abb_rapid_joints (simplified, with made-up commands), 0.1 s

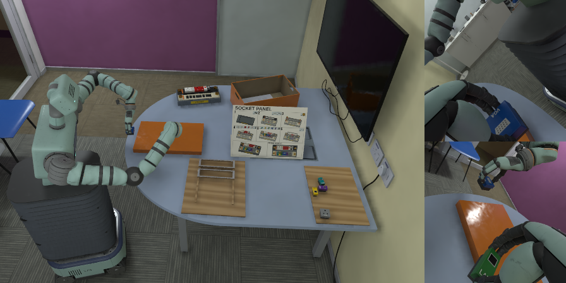R joints 80 20 -27 67 121 -119 -13, 566 10 167, 1 0 -100, -26 96 0, 38, tips 14 15 104, 20 65 105, 5 65 105. L joints 49 84 -34 125 139 -78 -31, 383 217 132, 0 -1 -100, 17 99 -1, 38, tips 13 -14 105, 20 -64 105, 5 -64 105. Torso joints 162. Base. Camera 500 -1318 1419, 17 71 -68, 98 -22 2
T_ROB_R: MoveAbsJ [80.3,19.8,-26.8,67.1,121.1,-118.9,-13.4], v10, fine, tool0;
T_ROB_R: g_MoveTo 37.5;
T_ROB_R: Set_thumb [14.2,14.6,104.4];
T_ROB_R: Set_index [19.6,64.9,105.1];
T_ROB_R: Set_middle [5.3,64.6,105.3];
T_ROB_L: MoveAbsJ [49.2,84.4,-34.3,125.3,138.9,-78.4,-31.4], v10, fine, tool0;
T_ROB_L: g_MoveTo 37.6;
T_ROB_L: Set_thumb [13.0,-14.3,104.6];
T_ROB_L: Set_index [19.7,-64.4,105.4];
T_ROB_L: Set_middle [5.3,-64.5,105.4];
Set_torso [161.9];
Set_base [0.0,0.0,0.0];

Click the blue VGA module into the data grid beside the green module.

T_ROB_R: MoveAbsJ [80.3,19.8,-26.8,67.1,121.2,-119.0,-13.4], v300, fine, tool0;
T_ROB_R: g_MoveTo 22.8;
T_ROB_R: Set_thumb [18.0,51.9,90.2];
T_ROB_R: Set_index [17.9,45.0,100.1];
T_ROB_R: Set_middle [4.9,46.8,99.9];
T_ROB_L: MoveAbsJ [49.4,84.2,-34.4,125.3,138.8,-78.5,-31.1], v300, fine, tool0;
T_ROB_L: g_MoveTo 22.6;
T_ROB_L: Set_thumb [16.4,-51.3,90.5];
T_ROB_L: Set_index [17.9,-44.4,100.3];
T_ROB_L: Set_middle [4.7,-45.4,99.2];
Set_base [-11.3,49.6,-1.1];
